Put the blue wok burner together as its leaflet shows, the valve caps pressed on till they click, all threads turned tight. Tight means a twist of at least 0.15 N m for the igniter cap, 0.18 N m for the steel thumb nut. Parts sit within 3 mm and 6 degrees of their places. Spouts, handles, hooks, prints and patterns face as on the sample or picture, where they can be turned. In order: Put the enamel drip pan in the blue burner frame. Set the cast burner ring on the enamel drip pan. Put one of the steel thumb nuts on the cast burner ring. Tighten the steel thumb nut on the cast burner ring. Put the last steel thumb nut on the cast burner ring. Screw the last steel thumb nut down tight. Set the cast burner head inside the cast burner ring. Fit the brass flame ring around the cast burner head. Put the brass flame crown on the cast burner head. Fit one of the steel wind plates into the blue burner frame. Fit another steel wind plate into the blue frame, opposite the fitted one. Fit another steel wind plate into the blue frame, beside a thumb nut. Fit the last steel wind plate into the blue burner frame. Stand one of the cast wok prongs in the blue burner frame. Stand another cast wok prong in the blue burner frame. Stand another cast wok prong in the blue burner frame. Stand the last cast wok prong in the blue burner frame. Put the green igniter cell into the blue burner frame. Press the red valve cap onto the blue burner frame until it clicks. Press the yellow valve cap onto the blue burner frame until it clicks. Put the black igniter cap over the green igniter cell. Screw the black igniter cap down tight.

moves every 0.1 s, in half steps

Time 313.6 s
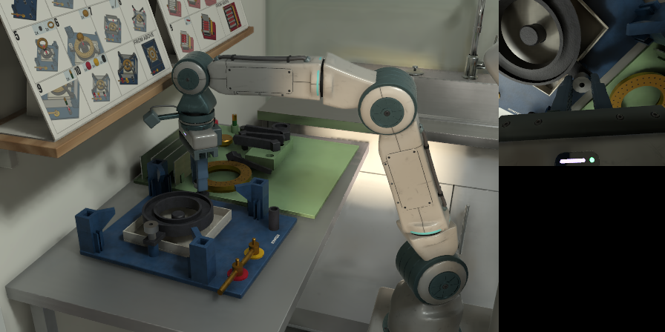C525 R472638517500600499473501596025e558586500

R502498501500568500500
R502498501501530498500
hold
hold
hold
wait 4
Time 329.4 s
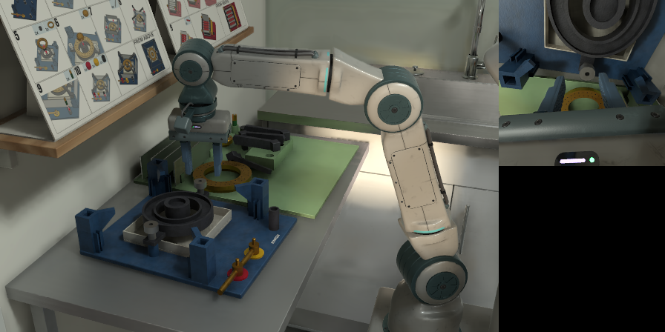C525 R476630519502599511401500516047e560586501

R556508589491502501500
R554514586491500501500
R553522586491500501500
R550532581492500499500
R545538571494500500500
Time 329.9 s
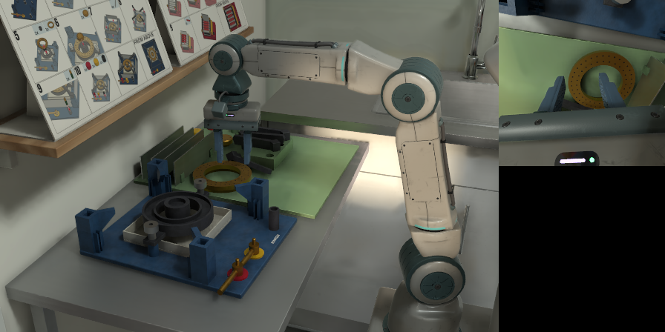C525 R490636542501600503401501516047e570583506

R536542558494500500500
R525536541496500501500
R515528526496500501500
R509516511
hold
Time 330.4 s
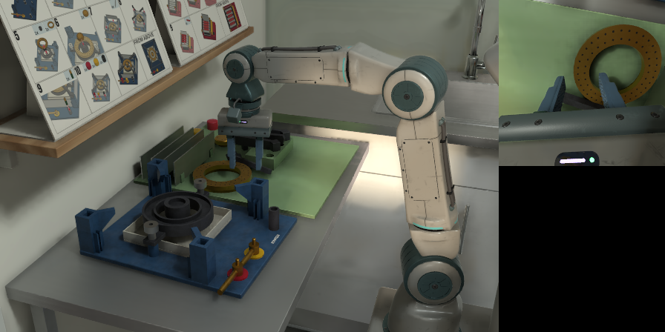C525 R495644550500600499401501516047e572583507

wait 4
R498500499
hold
hold
hold
R503510499
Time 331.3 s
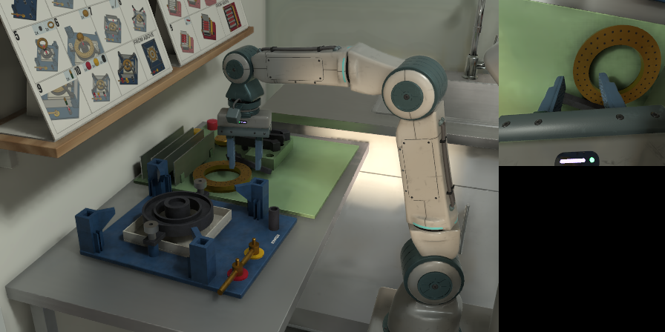C525 R495644550500600499401501516047e572583507

R503520499
R501524498501500498500
R500524500
R500520500
R500512500
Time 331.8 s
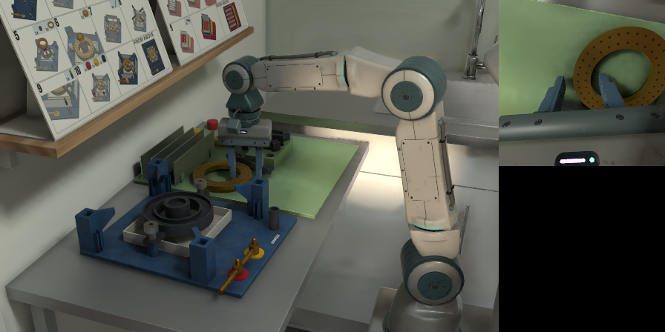C525 R495649549501600499401501516047e571583507

R500506500
hold
hold
R500500500500500500460
R500500500500500500460
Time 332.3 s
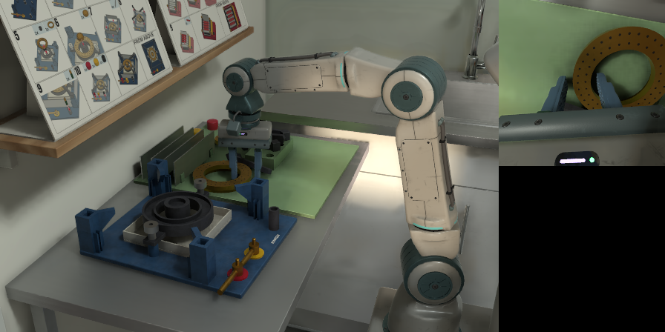C525 R495650549501600499401501516027e571583507

R500500500500500500460
hold
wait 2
R500488500
R500476500
R499462502
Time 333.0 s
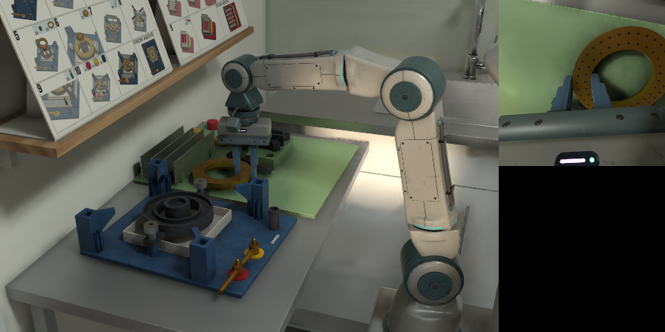C525 R495647549502600499401502516024e571583507

R500452500
R499442485501494504500
R492432466500486506500
R485426449498482506500
R476430438498480506500
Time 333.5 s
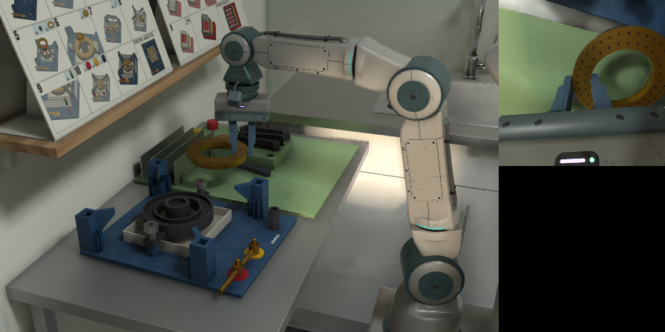C525 R493631541499600498400499506024e573583506

R469446425499476504500
R465466418501476503500
R461484412501476503500
R461494410502476501500
R461502412502476501500
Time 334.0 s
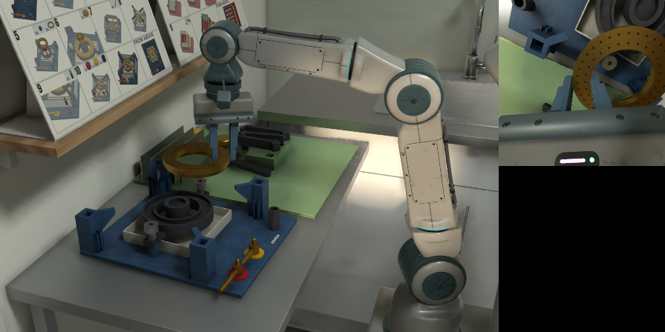C525 R483625518499600499402499483024e570583504

R462512415500478500500
R467522425501478498500
R471528438501480498500
R481530460500484500500
R490528480498490499500
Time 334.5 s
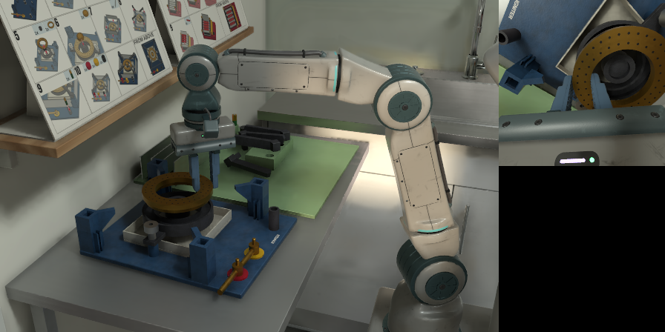C525 R476632502501600500406501465024e563585500

R496516492
hold
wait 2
R500496500499500502500
hold
R500502500
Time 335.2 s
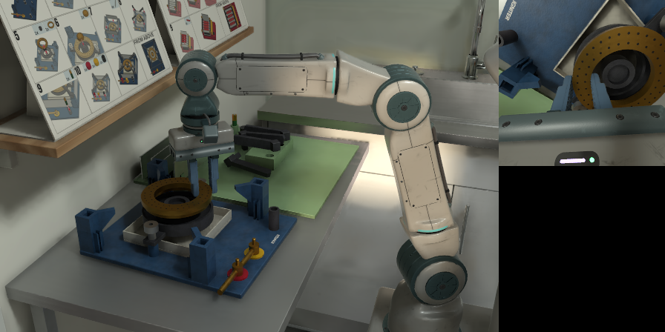C525 R476633501501600499406501465024e563585500

R500512500499498502500
R502516501
R502514501
R500512500
R498510499
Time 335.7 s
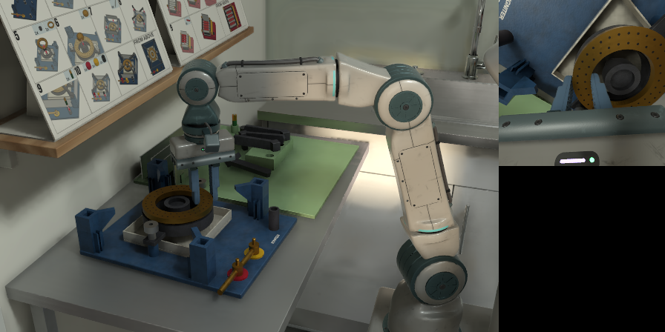C525 R476638501501600499407501464024e564585500

R500506500
hold
hold
hold
R500500500500500500510
R500500500500500500507
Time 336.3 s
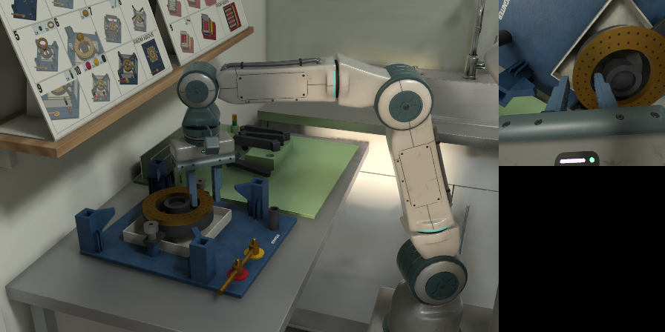C525 R476638501501600500407501464033e564585500

hold
hold
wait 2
R500482506501498503500
R501464515501494503500
R506462542506486502500
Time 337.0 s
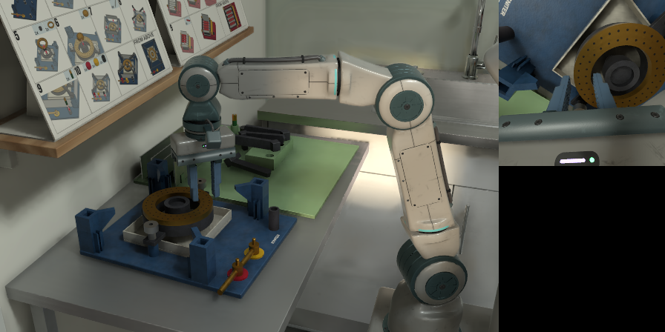C525 R476635503500600500408500462031e564584501

R507474569511476504529
R512480594513472506500
R514486607512470508500
R513494611512470508500
R513498611512470508500
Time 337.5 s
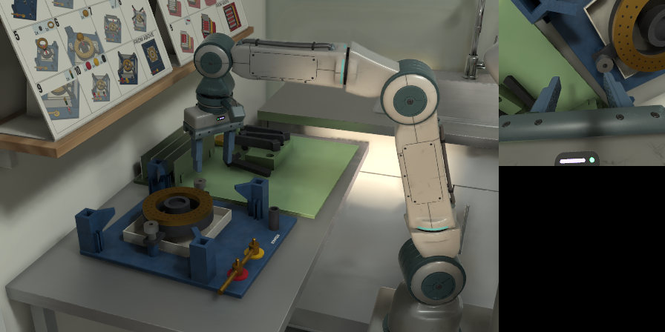C525 R478630524494599508418500442060e569583504

R513500611510472507500
R513502611510472509500
R512502609510472509500
R514502609510472509500
R512506609509472511500
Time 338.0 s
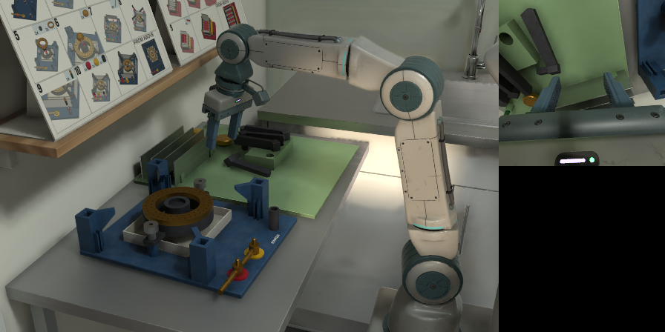C525 R482630557481597514439499421060e571583508

R511506611509472511500
R507508609509472511500
R507510609507470511500
R504516606507468513500e468514536
R500524601506468514500
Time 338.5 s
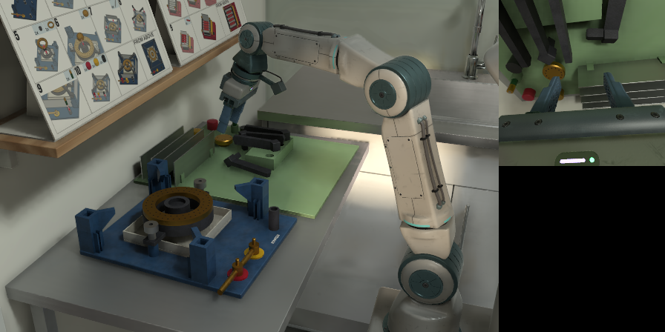C525 R483633587466593512463499407060e565586517

R489532580506470514500
R483536562504474514500
R478532537503480509500
R481524521502488507500
R489512507501494504500
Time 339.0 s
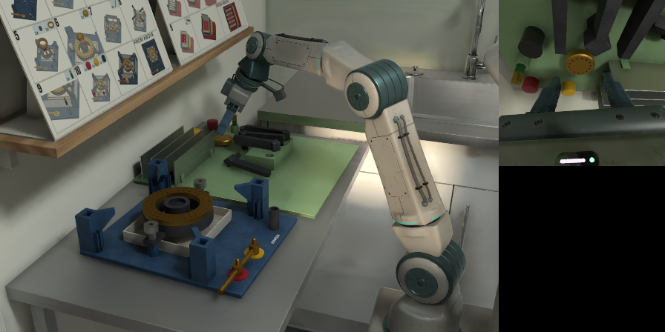C525 R479642602454589507483499401060e558590527

R497504501
hold
hold
R500510500
R500522500502500501500
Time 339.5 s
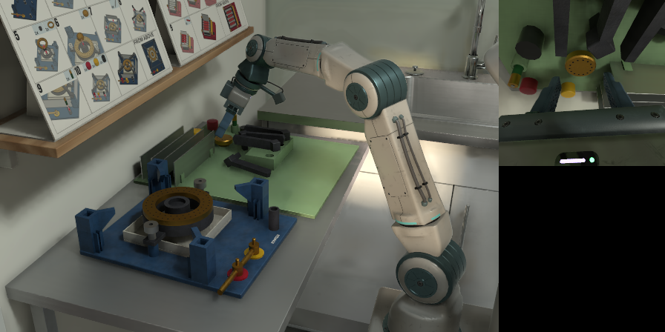C525 R479644602454588506484499401060e558590527

R500528500
R501524498
R500520500
R500514500
hold
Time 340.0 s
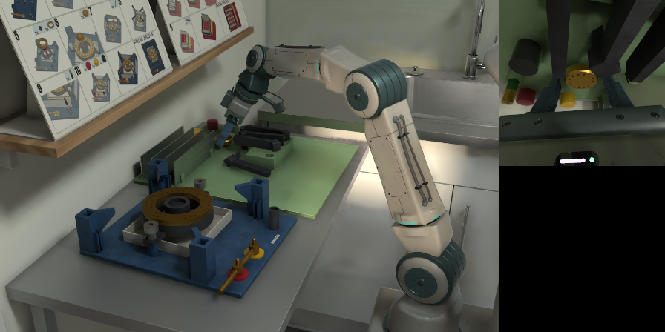C525 R479649602453588507484499401060e558590527

hold
hold
R500500500500500500460
R500500500500500500460
R500500500500500500460
R500500500500500500490
R500500500500500500490
R500500500500500500490
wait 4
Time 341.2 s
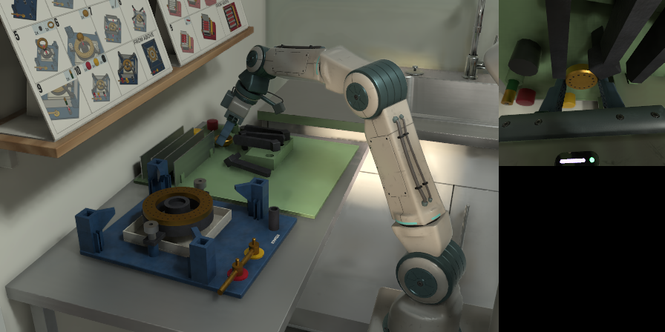C525 R479649602453588507484499401045e558590527

R500488500
R503476499
R504462499500498500500
R508452496500496500500
R507440483501496503500
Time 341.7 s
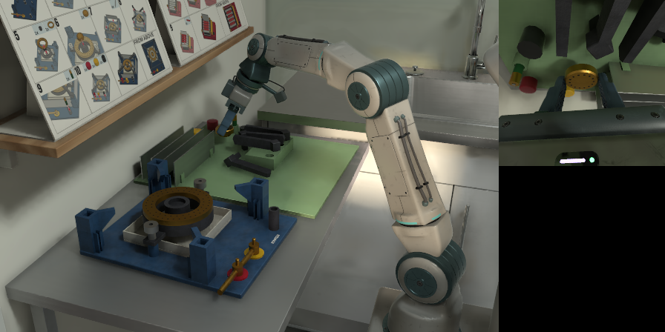C525 R480640601453588506486499401045e559590526

R507432464501496503500
R501438437502494501500
R491452415500492500500
R487466402500492500500
R484478398500492500500
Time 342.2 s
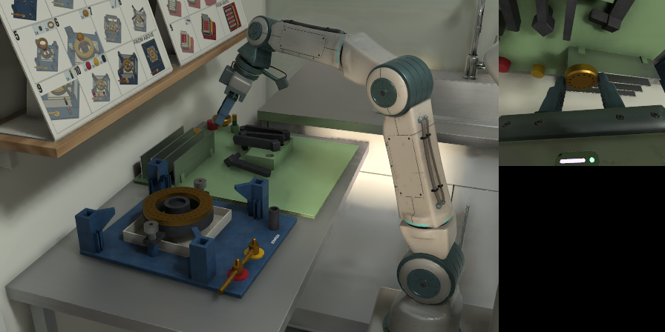C525 R478627581452588504492500400045e567585517

R481486395500494500500
R479492395500494500500
R480494397500494500500
R480496397498494499500
R478498397498494499500
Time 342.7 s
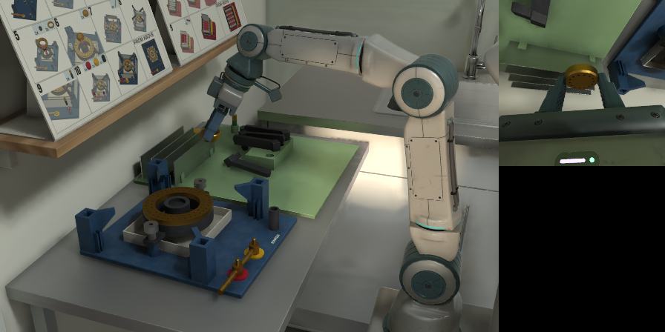C525 R473626553453588501497500400045e577582508

R476498396498492499500
R478498397500492500500
R478500398500494500500
R478502397498494499500
R478502397498494499500
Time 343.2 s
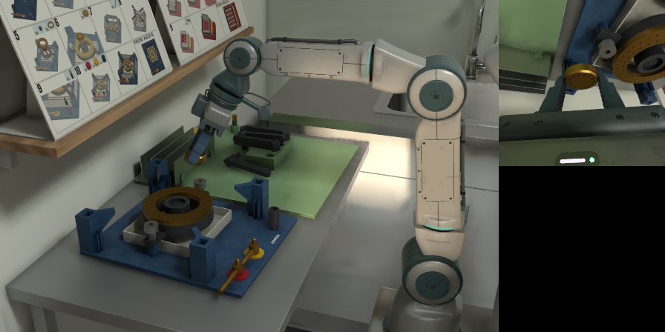C525 R467626524453588498503499400045e580582504

R478502397500492500500
R478504398500492500500
R478510409498494499500
R483512421498494499500
R487510441500494500500
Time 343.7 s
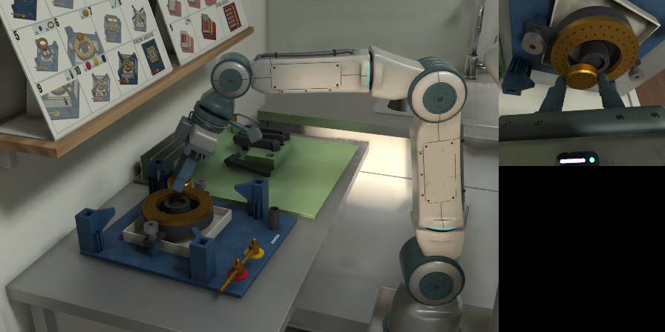C525 R462629500454589495509499400045e578582502

R492508460
R495504482
R500502494
hold
hold
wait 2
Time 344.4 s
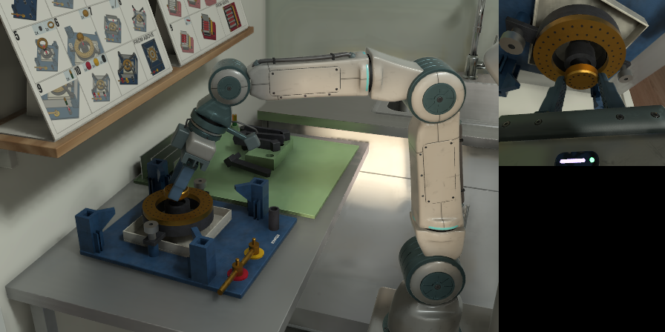C525 R462630496454589495510499401045e577582501

hold
R501498503
hold
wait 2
R500506500
R498514499499500502500
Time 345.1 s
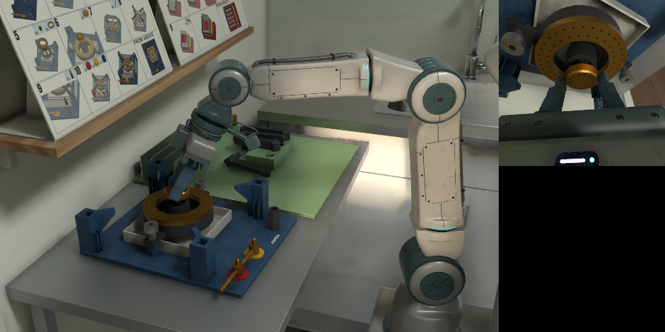C525 R462631497454589495510499401045e577582501

R498516499
R500512500
R502512501
R500512500
R500506500
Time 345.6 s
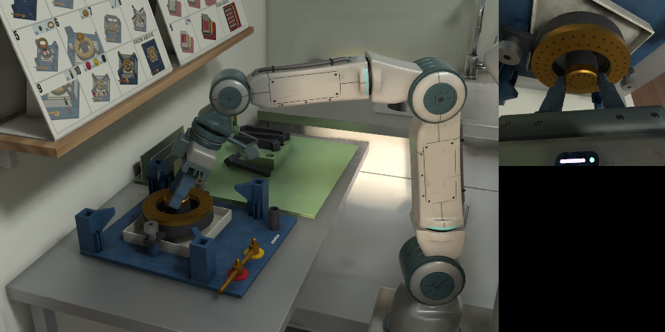C525 R462634496453588495510499400045e578582501

hold
hold
hold
R500502500500500500514
hold
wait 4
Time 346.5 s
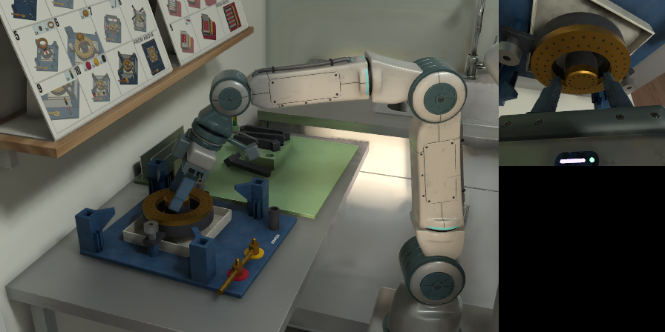C525 R462634496453588495510499401059e578582501

R500480500
R501464503499504497500
R506470508498514493500
R510484516497524489460
R513490519493528487460
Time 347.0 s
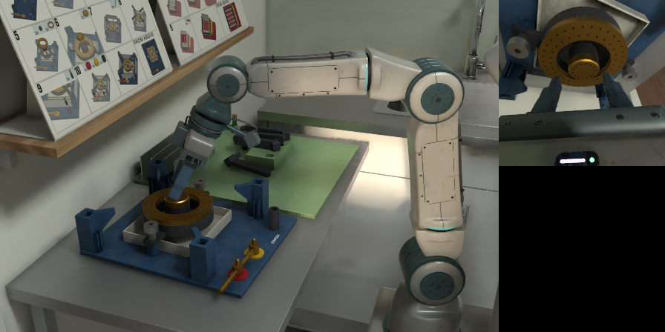C525 R463629498457590498500498400059e576582501

R514492521492532487460
R514494523490532484487
R514496523488532486500
R515500526485532487500
R517500524485530487500
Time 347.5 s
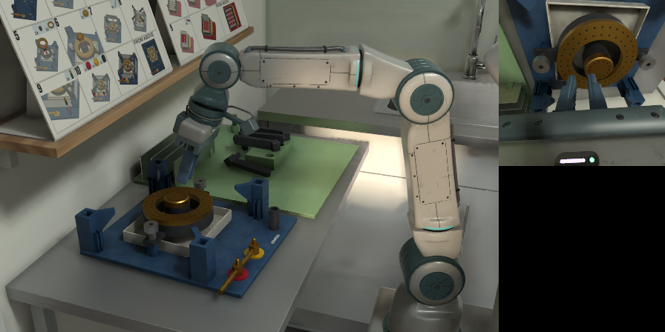C525 R467627504469595499470490405016e572583502

R516502524483530486500
R516504524481528488500
R515504526481528488500
R515504526480528490500
R516504522478528489500
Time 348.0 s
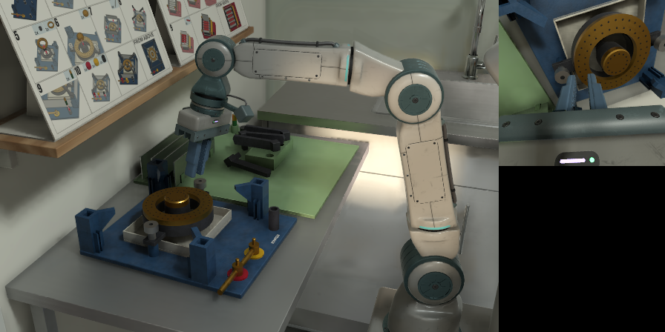C525 R471628511479597490444480419016e570583504

R516506522476526488500
R514506523476526490500
R514506523476524490500
R514506521474524490500
R512506521473524492500
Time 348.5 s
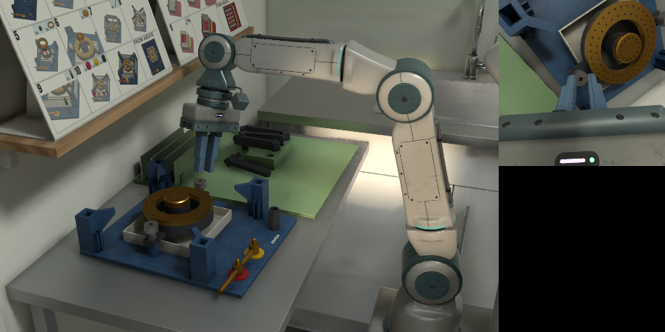C525 R474630517485595472425471441016e568584507

R512506521473524493500
R510506520473522493500
R510508520471520491500
R509510519471522491500
R509510519471522493500
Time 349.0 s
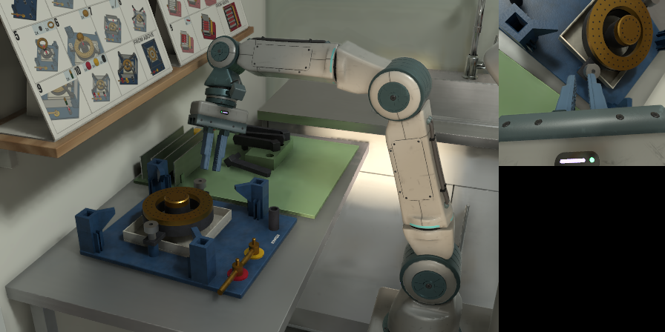C525 R477632522484586452412465467016e566585511

R506508521470520495500
R505510523470518495500
R502510521471520493500
R499508523469520492500
R494508525469518490500
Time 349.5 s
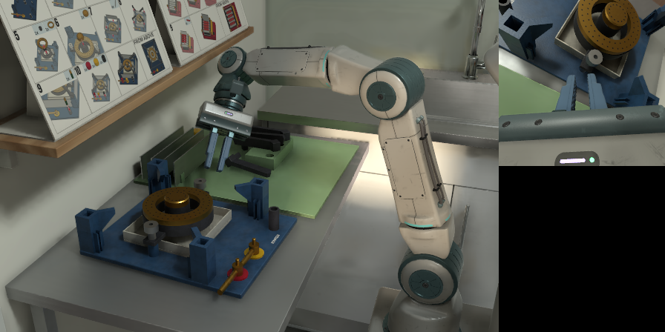C525 R478634528478571433406465495016e563586516

R488506532470516488500
R480504536470516488500
R473504540471518487500
R465502544474518483500e448532538
R455498549478518478500
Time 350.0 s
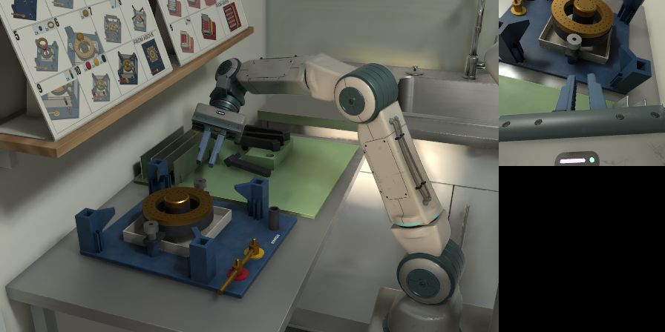C525 R472635539474555420404480518016e552592526

R448494551480520477500
R451492549485520481500
R456494541491520482500
R466496529495518488500
R477498520498512493500
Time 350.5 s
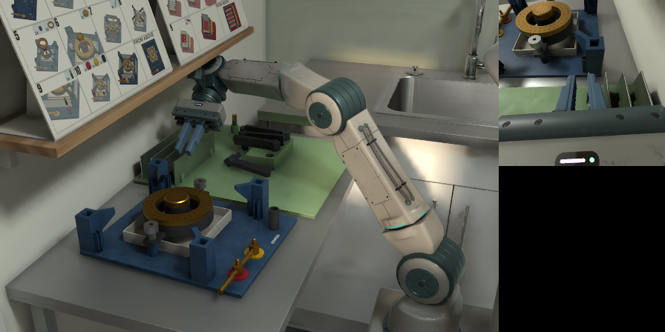C525 R460634550469550419407500536016e541602535

R488498511499506497500
hold
hold
hold
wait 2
R500502500502502501500
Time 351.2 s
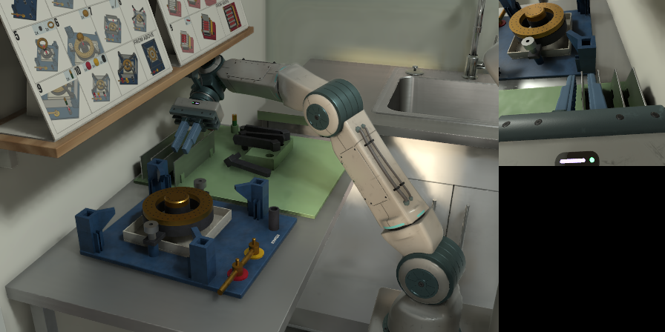C525 R458633551468550420408501538016e540603536

R500504500
R503510499
R503518499
R500522500
R498522499501500503500
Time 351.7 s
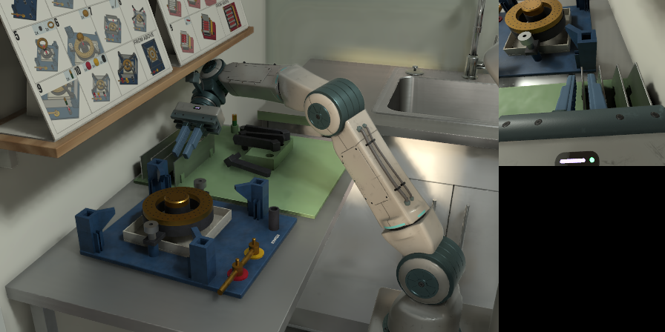C525 R459637551467551420408501539016e540602536

R500518500
R502512501500500500500
hold
hold
hold
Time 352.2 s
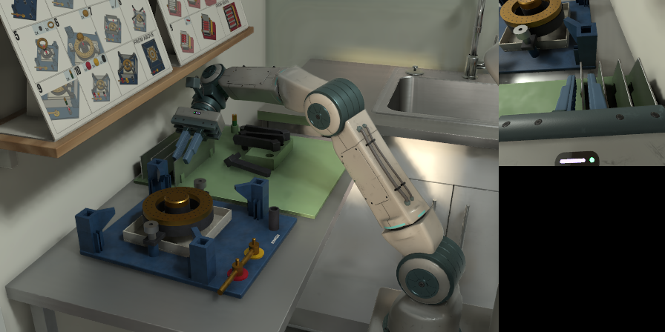C525 R459639551466551421408500539016e540602535

R500504500498500499484
hold
hold
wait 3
R499492502
R499480502
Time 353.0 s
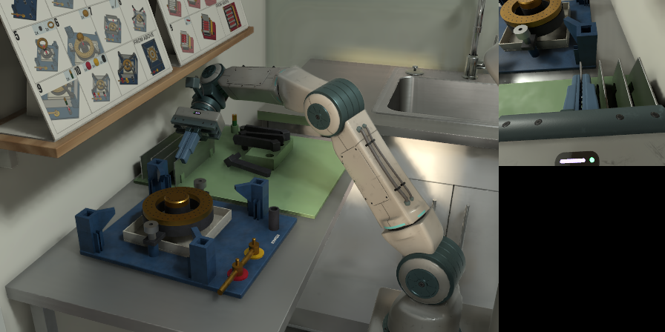C525 R458639551467551421408500539002e540602535

R502464501
R503458497501500503500
R518470489505502512500
R534486477507504523500
R541482463512504529500
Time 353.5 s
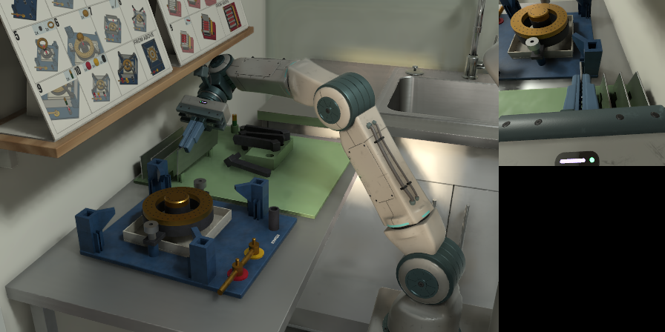C525 R462632549461549422409491540002e547597531

R534470452514502530500
R521456435514500530500
R505452424514500530500
R490456413515500526500
R476464411516500522500
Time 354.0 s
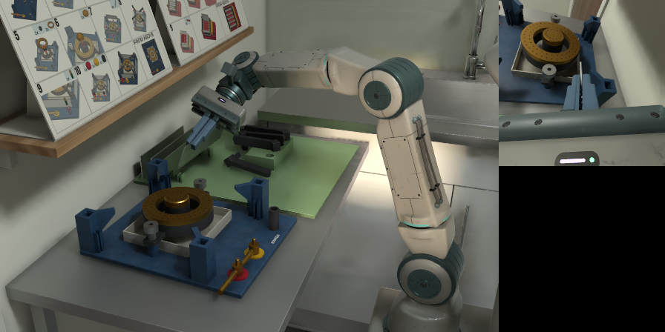C525 R466621531447545429416462538002e565586516

R463474413514502521500
R454484414514502521500
R447494416513502519500
R440498418513502519500
R437502421511500518500
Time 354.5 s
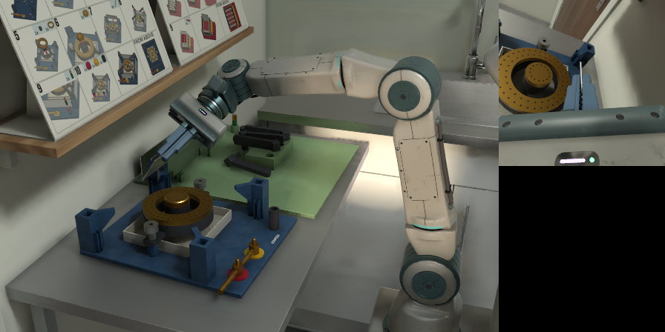C525 R453618507438543435425442533002e570584509

R436508425511500518500
R439510434507500517500
R444508446506500514500
R455510463503500511500
R470510476501500509500
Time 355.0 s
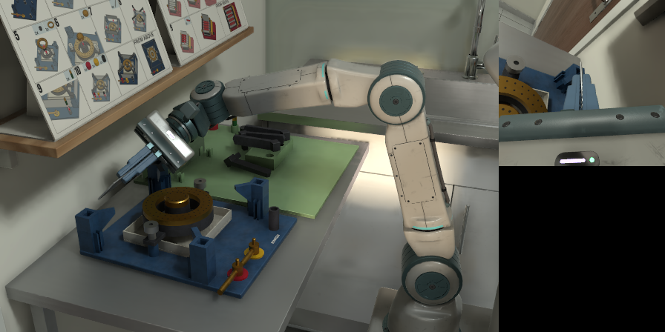C525 R438620491432538437434431529002e563585507

R487506488
R495502496
hold
hold
R501510503
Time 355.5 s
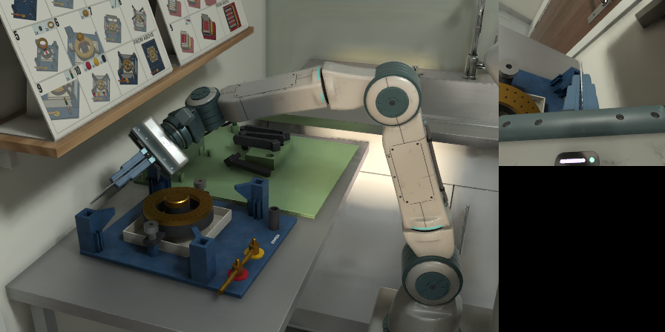C525 R436621489431537437435429529002e562585507

R501518504500502500500
R499520504496502492500
R497516503492500485500
R492516504491500481500
R492514506491500481500
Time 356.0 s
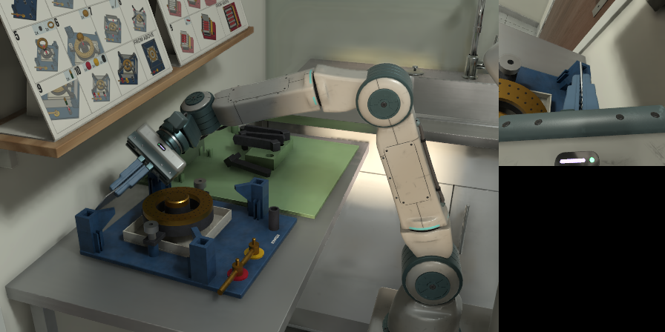C525 R435626490435541435428439533002e559586508

R494514505491500481500
R492516504490500478500
R492514504490502478500
R492514504490502478500
R492510504488502473500
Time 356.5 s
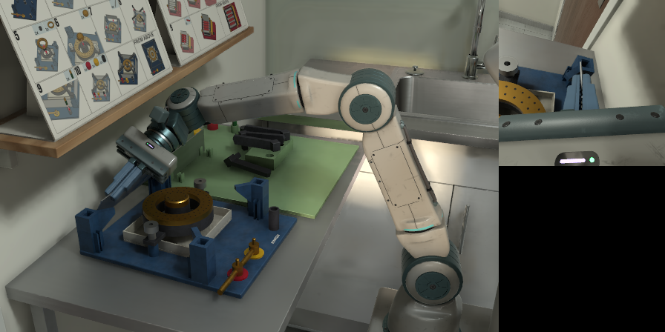C525 R433629491445547431418457537002e551589510

R490510505485502468500
R487512507484502470500
R487512508484500472500e452524506
R486516506486500470500
R486524506487500467500
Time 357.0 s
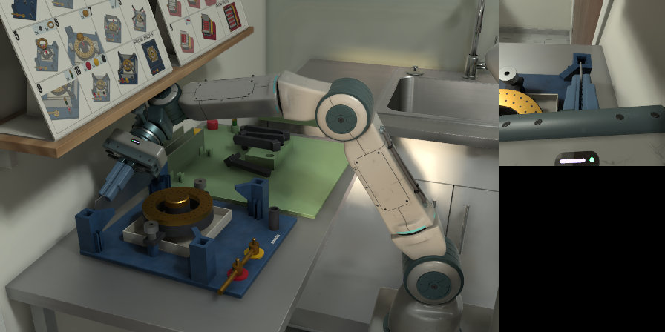C525 R430630492457551426410484541002e541594512

R486530506486500466500
R490532505489500475500
R495520503495500488500
R498516499
R500512500
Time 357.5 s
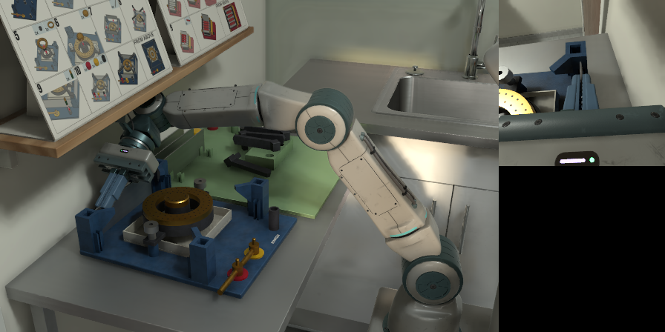C525 R428637493465552422409501541002e533600514

R502510501
hold
R500500500500500500500
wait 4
R500502500
hold
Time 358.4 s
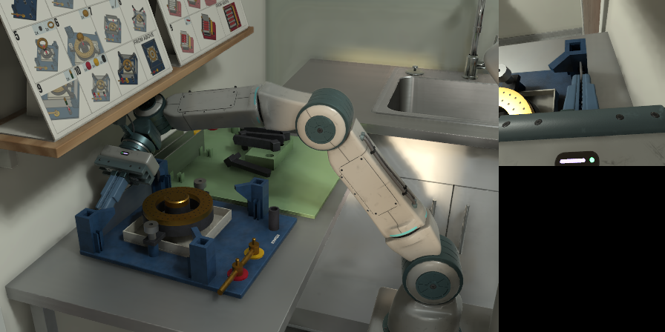C525 R428638493465552422409501541002e533600514

hold
R501502498500500500513
hold
hold
R498502499
